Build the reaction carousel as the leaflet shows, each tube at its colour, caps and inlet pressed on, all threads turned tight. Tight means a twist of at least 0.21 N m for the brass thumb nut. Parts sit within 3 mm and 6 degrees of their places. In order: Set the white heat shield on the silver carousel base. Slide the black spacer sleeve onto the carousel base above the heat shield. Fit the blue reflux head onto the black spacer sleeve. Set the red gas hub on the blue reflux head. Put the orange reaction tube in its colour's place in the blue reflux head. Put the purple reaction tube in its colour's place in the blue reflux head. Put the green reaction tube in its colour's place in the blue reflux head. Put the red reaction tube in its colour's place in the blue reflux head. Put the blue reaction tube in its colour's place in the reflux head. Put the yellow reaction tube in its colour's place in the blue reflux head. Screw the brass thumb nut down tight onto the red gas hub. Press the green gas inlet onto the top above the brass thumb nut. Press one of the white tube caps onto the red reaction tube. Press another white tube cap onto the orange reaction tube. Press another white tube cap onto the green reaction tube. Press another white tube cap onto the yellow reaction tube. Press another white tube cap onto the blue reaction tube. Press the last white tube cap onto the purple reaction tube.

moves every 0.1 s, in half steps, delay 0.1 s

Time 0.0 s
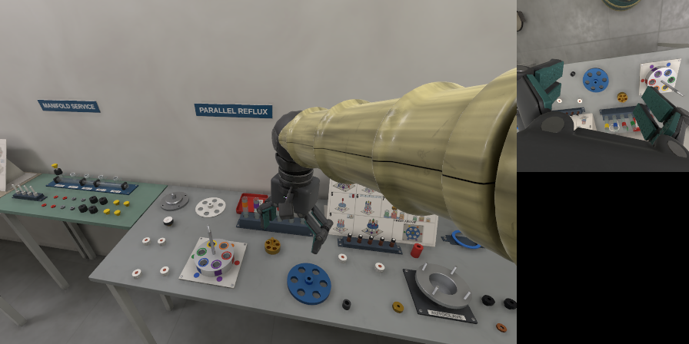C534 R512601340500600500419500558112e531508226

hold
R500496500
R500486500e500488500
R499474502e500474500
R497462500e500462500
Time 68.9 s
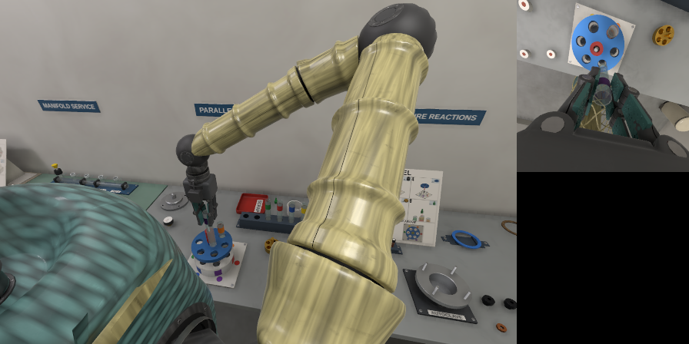C534 R452630386500600500598500480020e553513358

hold
hold
R499518502
R499540502e494524518
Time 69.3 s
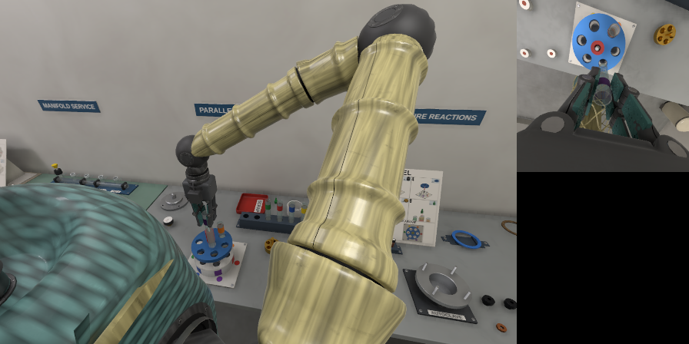C534 R452630386500600500598500480020e553513358

R500548503
R500546503
R500544500
R500546497
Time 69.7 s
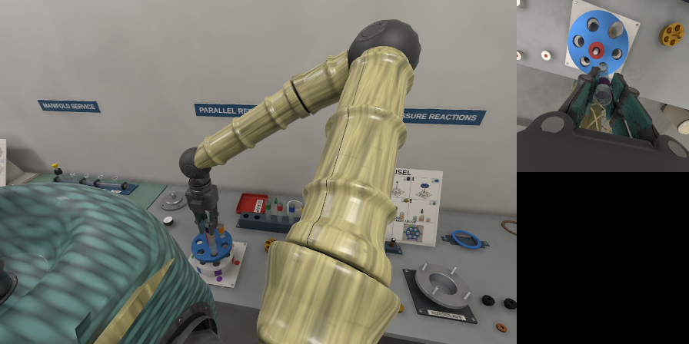C534 R453642387500600500598500480020e551519363

R498554499e489532522
R500564500e488542526
R500562500e488538523
R500554497e486530519
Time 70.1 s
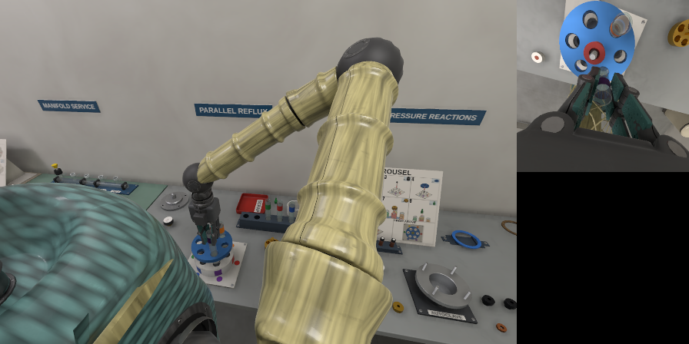C534 R452655387500600500598500480020e548527368

R500542497500500500500e489524514
R500528500e493518510
R500514500e498510506
hold
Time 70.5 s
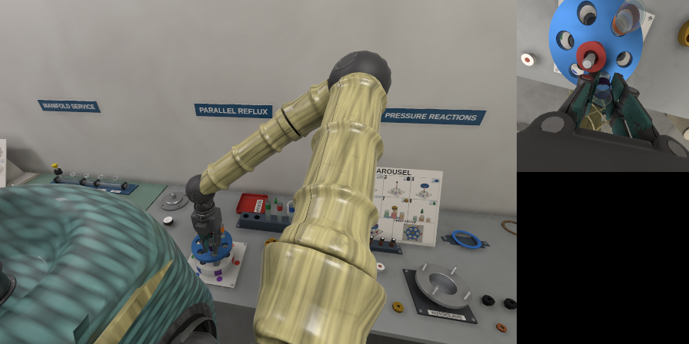C534 R452661386500600500598500480020e547531370

hold
hold
R500500500500500500513
hold
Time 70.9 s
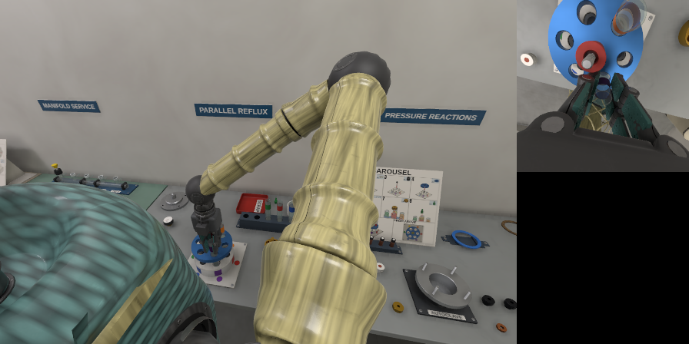C534 R452661386500600500598500480022e547531370

hold
hold
R500496500
R499474502
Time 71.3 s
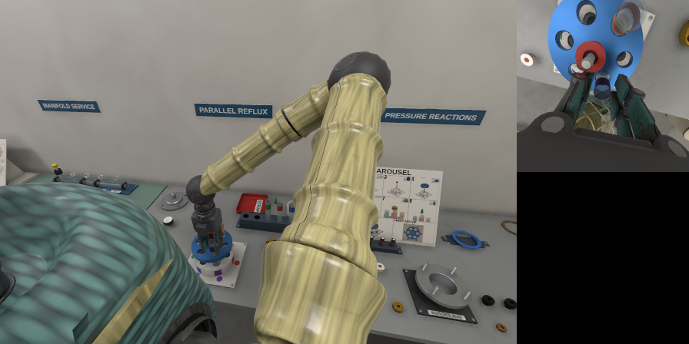C534 R452661386500600500598500480033e547531370

R502450501e512470481
R511424506e530458467
R526414515e542456457
R549424534e558466453
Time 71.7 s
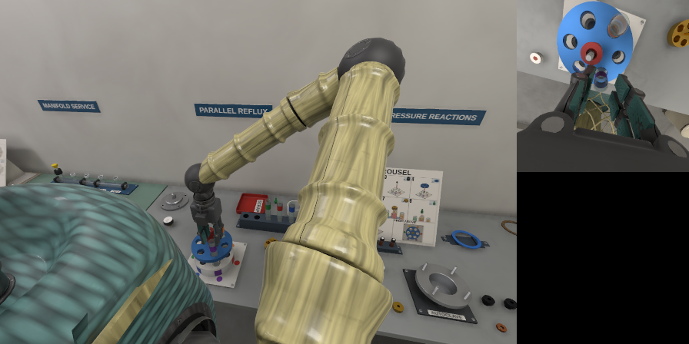C534 R455647388500600500598500480033e552522364

R569446552498500499504e564486458
R578470569e561504466
R578488579e552516474
R574500581e543524482
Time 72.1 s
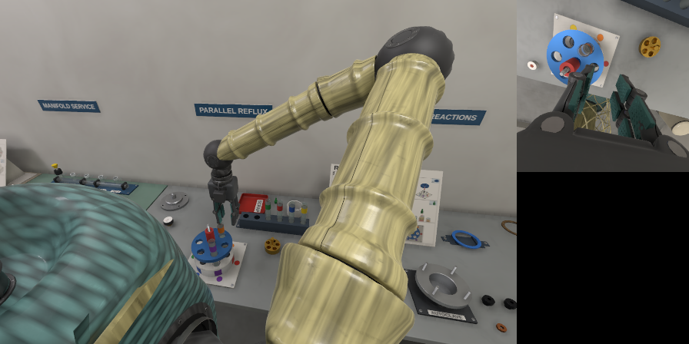C534 R471639402500600500598500480037e565522356

R572508581e534526491
R569518584e527530498
R568522586e520534503
R564528585e514538508
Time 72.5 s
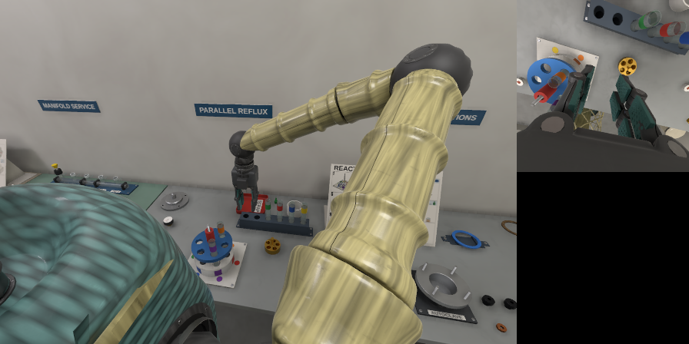C534 R487642419500600499598500480037e572529355

R561530586e510538510
R554532578e502538514
R546528569e499534514
R533522552
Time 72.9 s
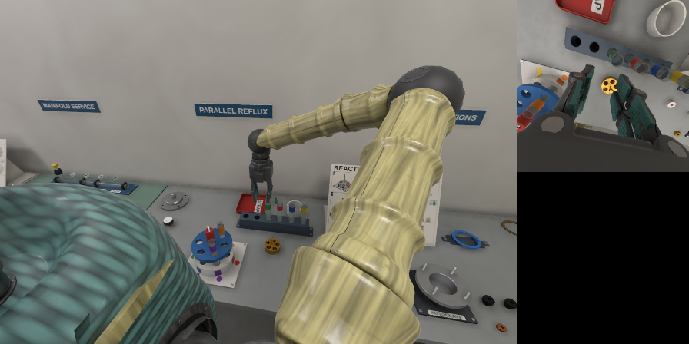C534 R499648436500600499598500480037e573538358

R521514536
R510506517503500500500
hold
hold
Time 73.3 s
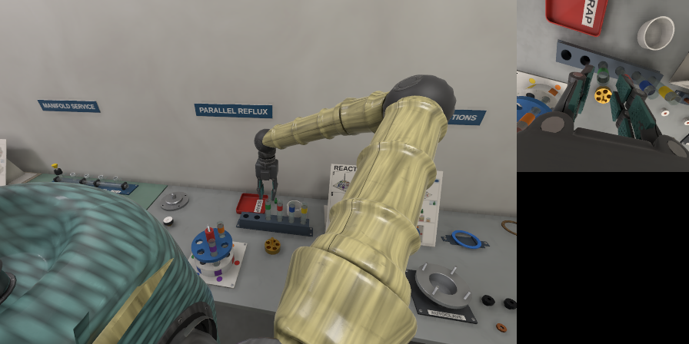C534 R502650441500600500598500480037e572540359

R498500499
hold
hold
R501512498
R501524498
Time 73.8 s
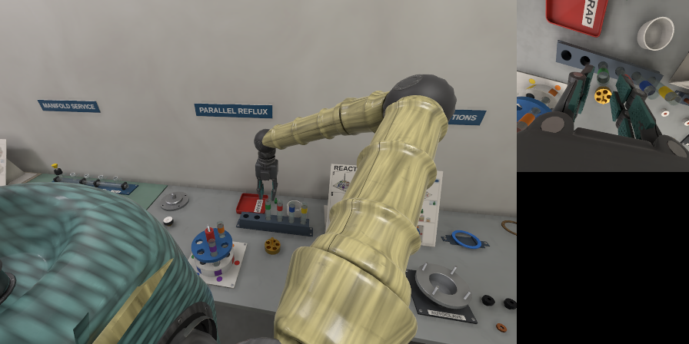C534 R502651441500600500598500480037e572540359

R500530500
R497532500
R498536499e500524507
R498540499e500526507
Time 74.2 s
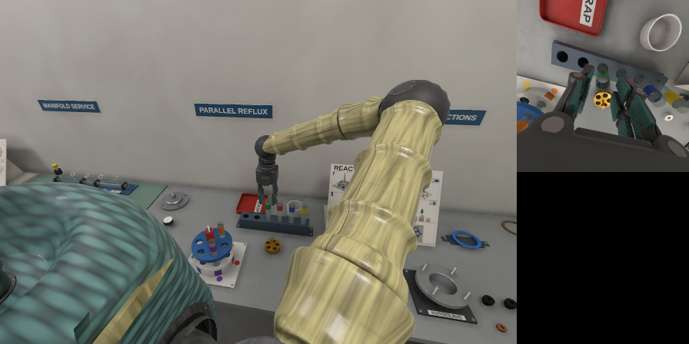C534 R502658441500600500598500480037e572544361

R500534500e500524507
R498526499e498516506
R498514499
hold
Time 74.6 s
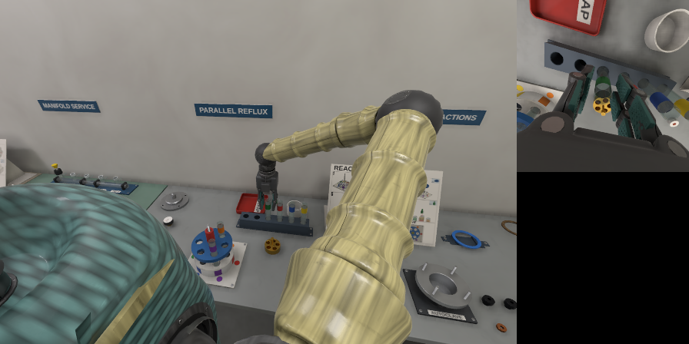C534 R502664441500600500598500480037e571548362

hold
R500500500500500500472
R500500500
hold
hold
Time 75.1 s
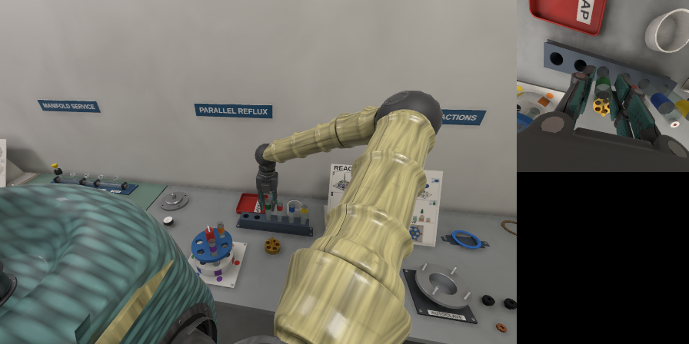C534 R502664441500600500598500480020e571548362

hold
hold
R500474500
R500446500
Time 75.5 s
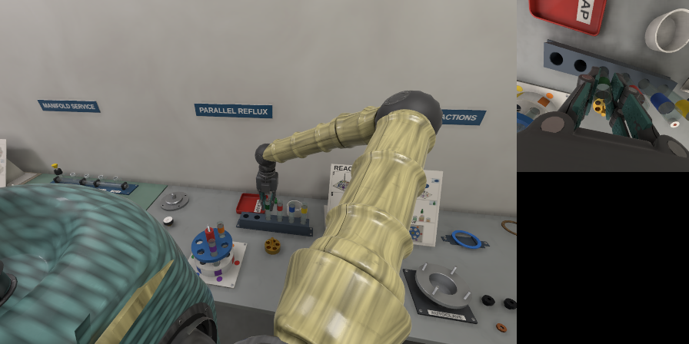C534 R502662441500600500598500480020e571546362

R497416500e507454480
R491404498e506452479
R468406496e491452488
R443420490e474456501
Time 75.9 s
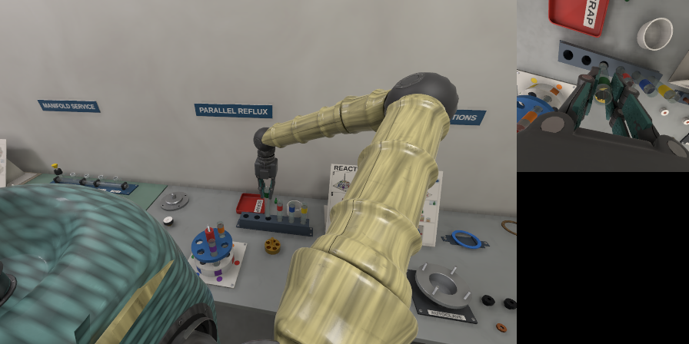C534 R499643440500600500598500480020e572536358

R418438483e462460511
R404450475e452464517
R398460469e448468519
R399468462e450470517
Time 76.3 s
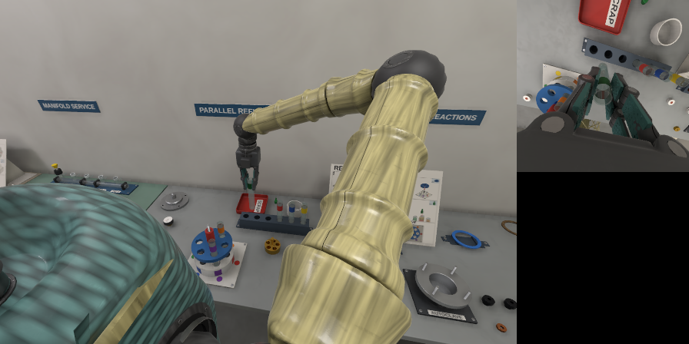C534 R480632435500600500598500480020e562528361

R401474456e450472517
R403478450e449472514
R406484442e450474513
R408490436e452476511
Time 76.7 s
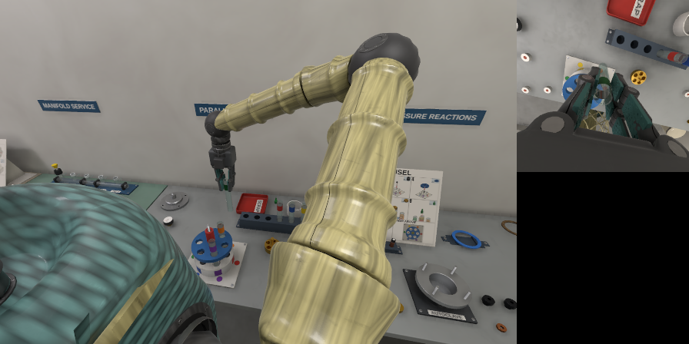C534 R459627425500600500598500480020e551522364

R416494429e453478510
R422502424e456480509
R434508425e461482508
R447512430e465486506
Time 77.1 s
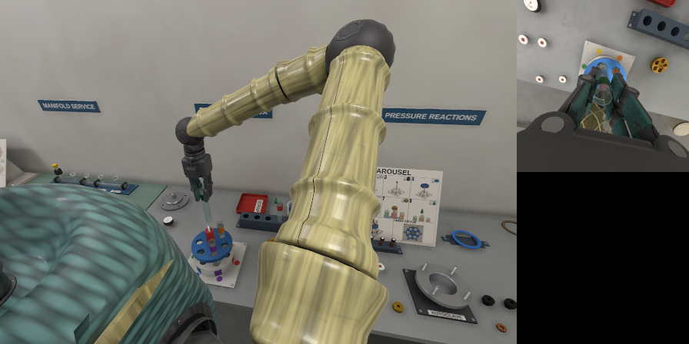C534 R442627409500600500598500480020e541517366

R464514445e476494505
R478512463
R490506483
hold
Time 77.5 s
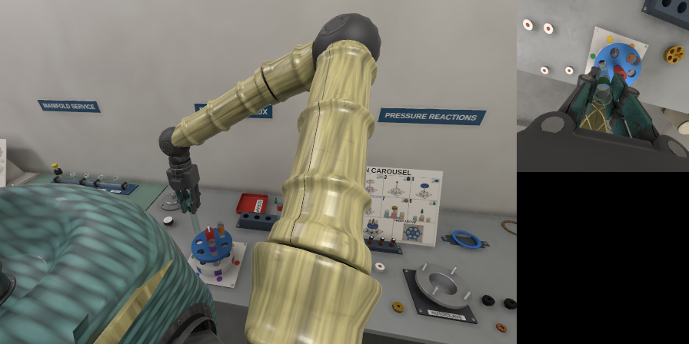C534 R436630401500600500598500480020e537515367

hold
hold
R500520500
R498540499
R498548499
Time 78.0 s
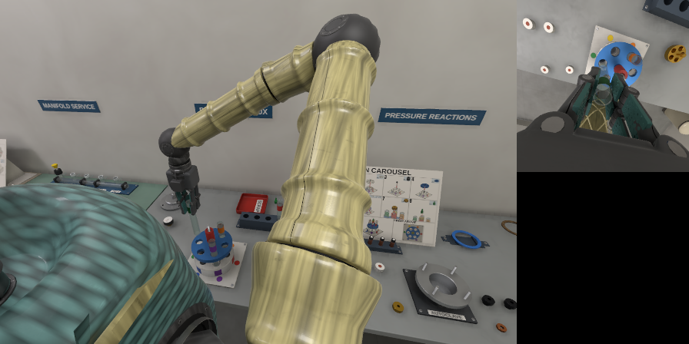C534 R436633400500600500598500480020e536517368

R500546500e494524515
R501546498e494526515
R501546498e491526516
R500554500e488528516
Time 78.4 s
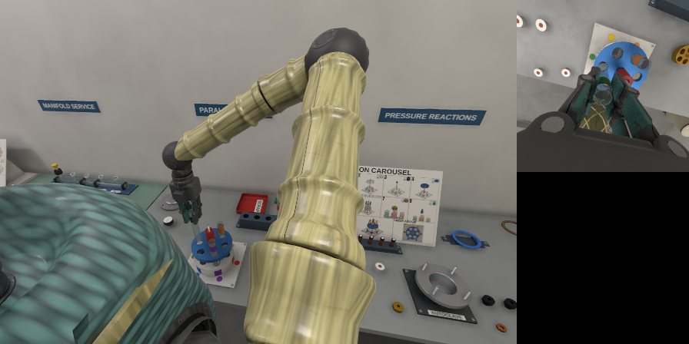C534 R436643400500600500598500480020e534523372

R500564500e486534519
R498564499e486536519
R500554500e485530516
R500542497e489522512
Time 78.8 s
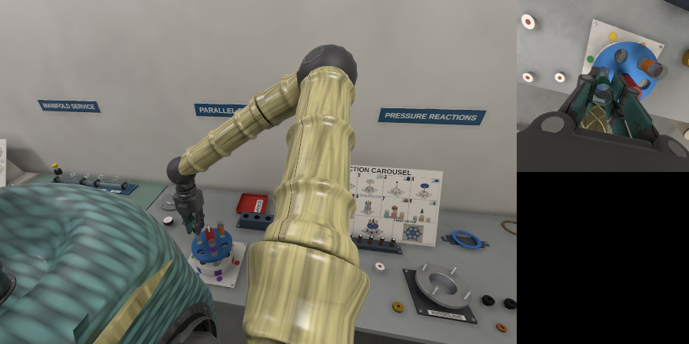C534 R436656401500600500598500480020e531530376

R501528498e494516508
R500514500
R500504500
hold
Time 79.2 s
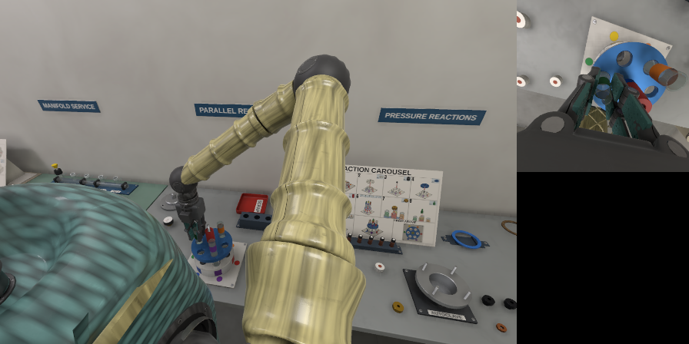C534 R436661400500600500598500480020e530532377

hold
R498500499500500500513
hold
R500500500
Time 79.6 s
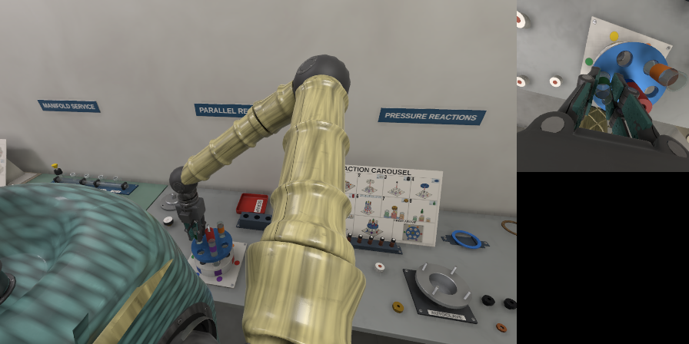C534 R436662400500600500598500480030e530532377

hold
R500488500
R500466500
R502440501
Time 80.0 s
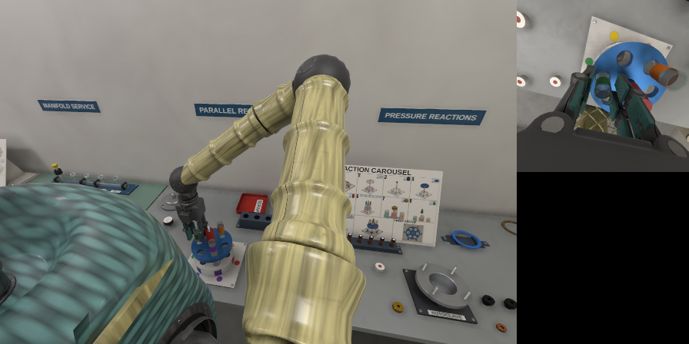C534 R436660400500600500598500480033e530530376

R503418502e524458475
R519414512e539462472
R544426528e551470468
R567448540e563484470
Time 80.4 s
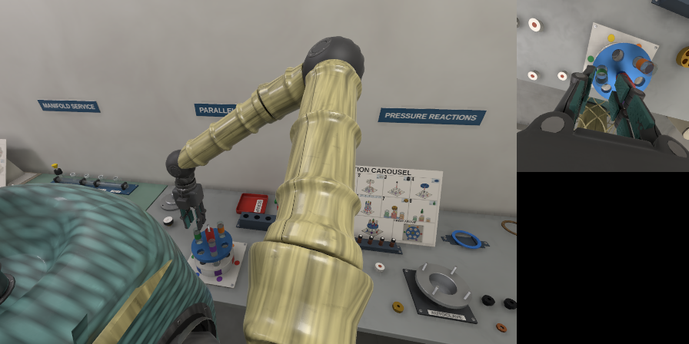C534 R439643402500600500598500480033e538521370

R580470547e566498472
R587488550500500500504e566508475
R590498550e562514477
R591504548e560518477
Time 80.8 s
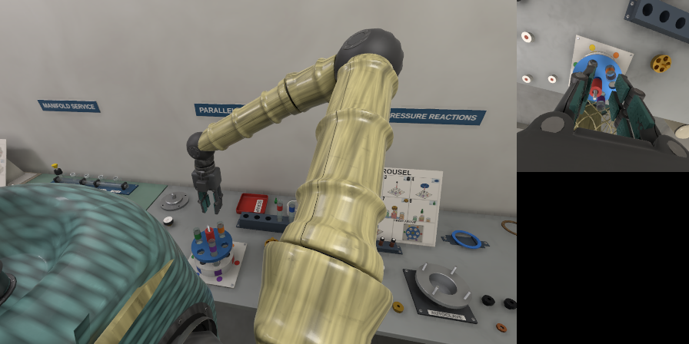C534 R457637412499600500598501480037e553523364

R591508548e556520479
R592512547e553522480
R592516544e550524480
R592520541e547526480
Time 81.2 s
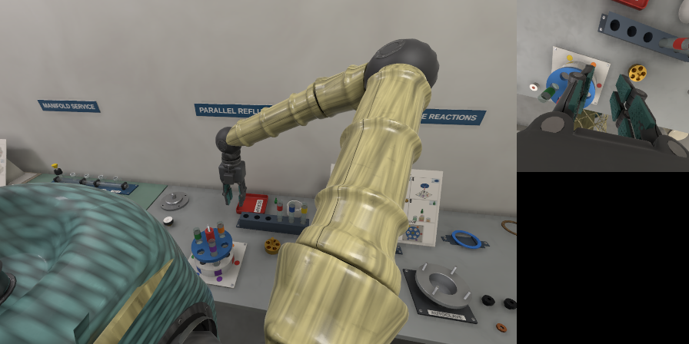C534 R477639423499600500598501480037e565528359

R590520543e540524483
R592522541e540526483
R591526538e540530483
R586526535e534528485
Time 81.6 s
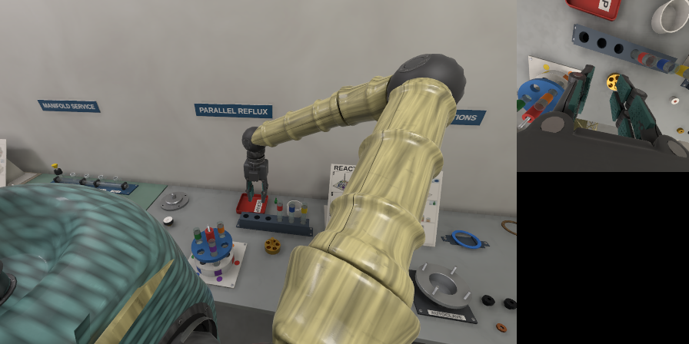C534 R497644431500600500598500480037e574534355

R576524529e527524488
R559520524e520522493
R541516516
R524510508
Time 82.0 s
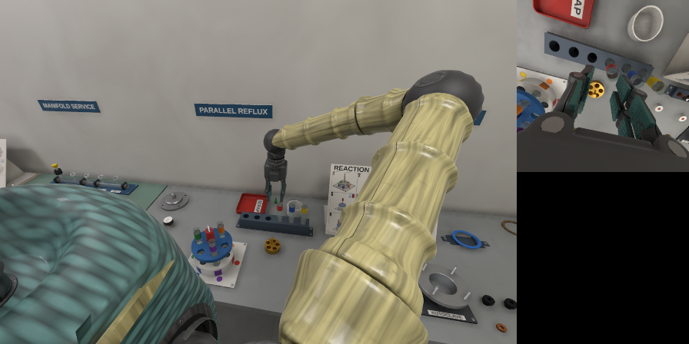C534 R512649437499600500598501480037e579538353

hold
hold
hold
hold
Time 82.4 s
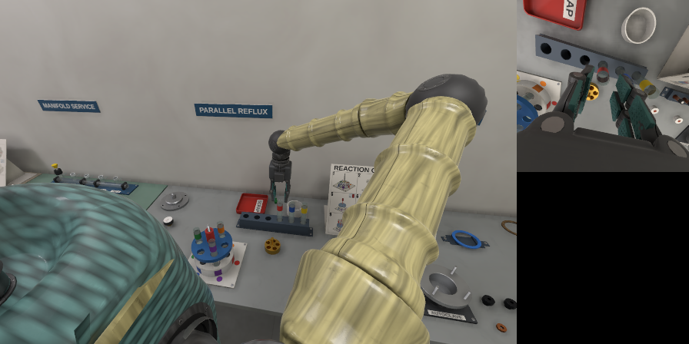C534 R514650438500600500598500480037e580539352

R499510502
R500522503
R499530502
R499532502
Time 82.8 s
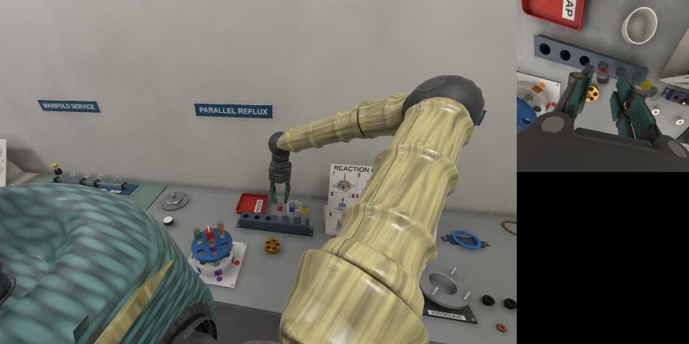C534 R514653438500600500598500480037e579541354

R500536500
R500538500e498524509
R498534499e498524509
R498526499e498514506
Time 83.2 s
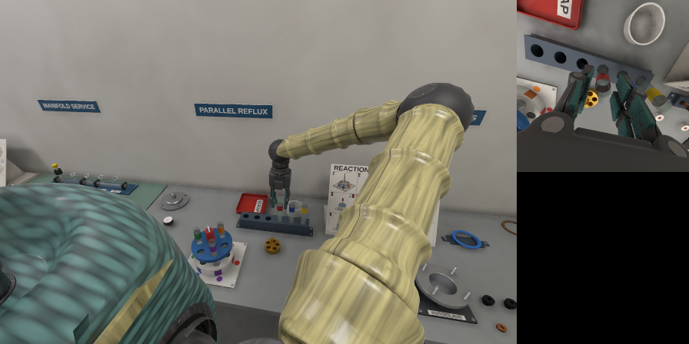C534 R514661438500600500598500480037e578545356

R500512500e500508503
hold
hold
R500500500500500500472
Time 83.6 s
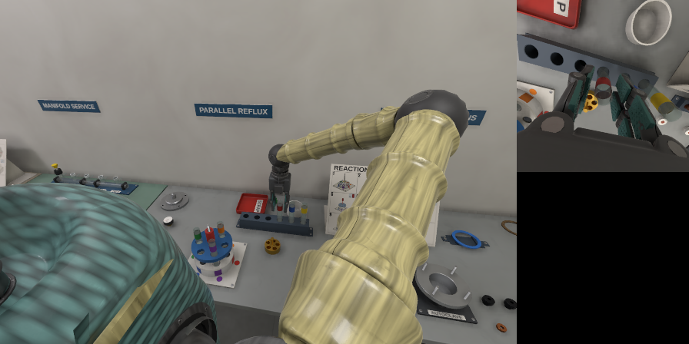C534 R514664438500600500598500480037e578546356

hold
hold
hold
hold
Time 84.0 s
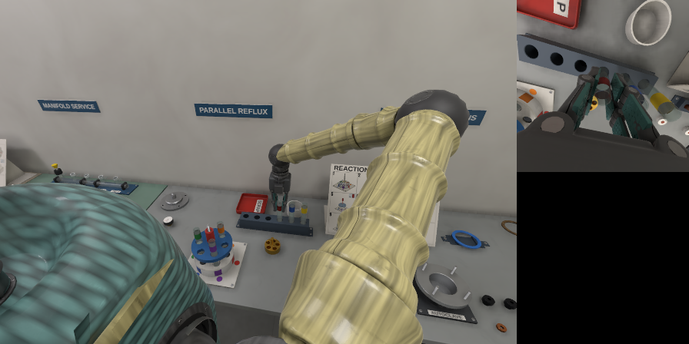C534 R514664438500600500598500480020e578546356

hold
R498474499
R498446499
R498416499e504456481
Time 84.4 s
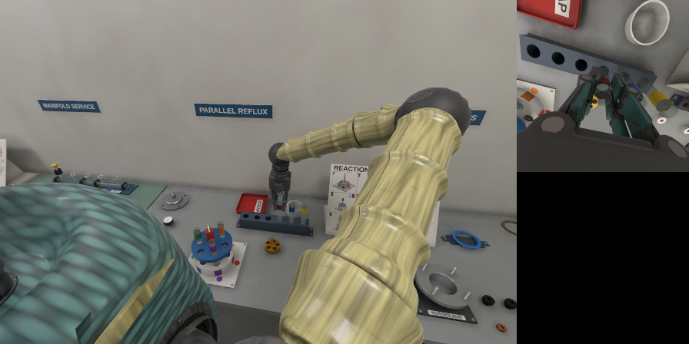C534 R514658438500600501598500480020e579543355

R492402494e505450476
R471404478e500444477
R449416462e493446482
R432434447498500499500e486452489
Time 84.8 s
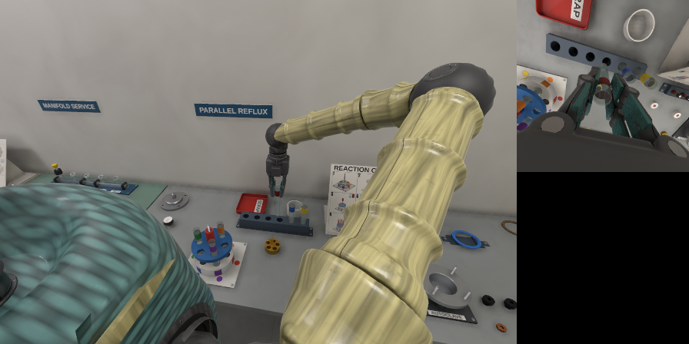C534 R509639434500600501598500480020e579531350

R423448440e480454493
R418462433e477460498
R416470432e473464502
R414480431e470468507
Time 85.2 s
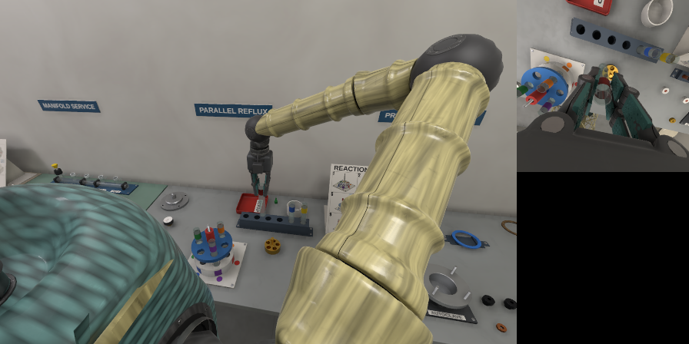C534 R494630422501600501598500480020e576524349

R412486431e464470511
R413496430e459474514
R414502431e456478519
R422504437e456482519
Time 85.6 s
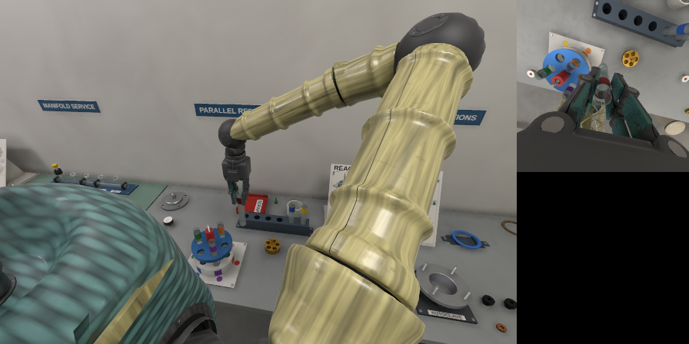C534 R473628405501600501598500480020e565515352

R432506444e457486520
R448508459e468492516
R465506474
R484504488
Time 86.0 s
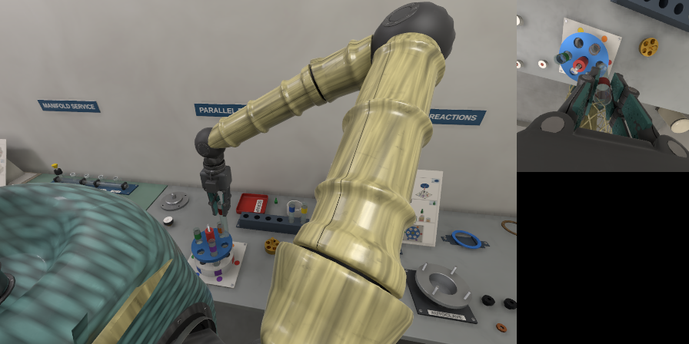C534 R461630396500600500598500480020e557513355

R496500495
hold
hold
R499520502
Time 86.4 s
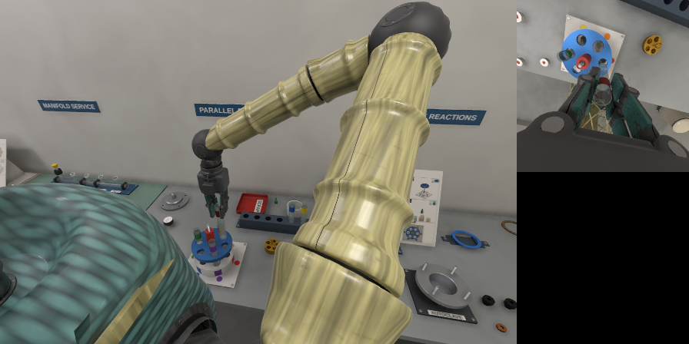C534 R461630395500600500598500480020e557513356

R500540503
R500548503e493526520
R500546500e496526519
R501544498e494524518
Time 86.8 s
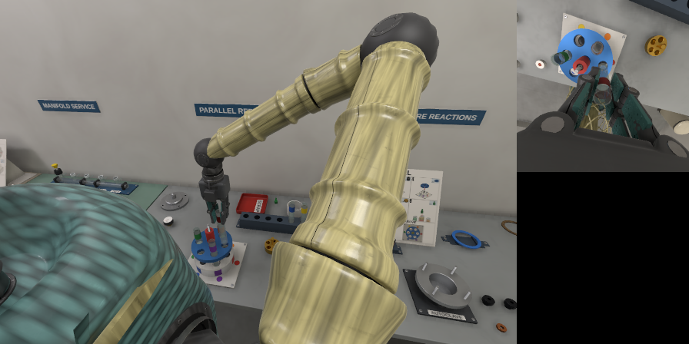C534 R461639396500600500598500480020e556518359

R500546497e492524517
R498556499e487528520
R500564500e485532524
R500562500e488534523
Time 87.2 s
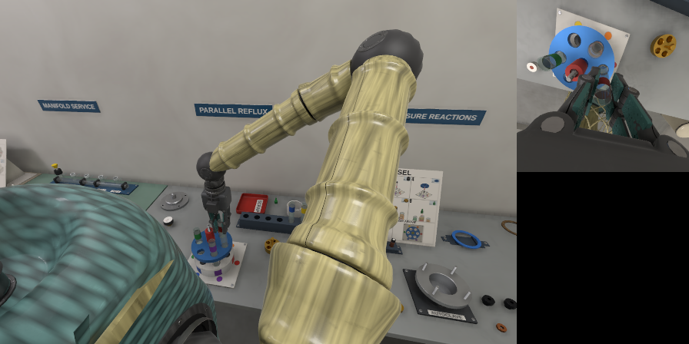C534 R461651396500600500598500480020e553524364

R500552500e490530520
R500540497e491524516
R500528500
R500514500
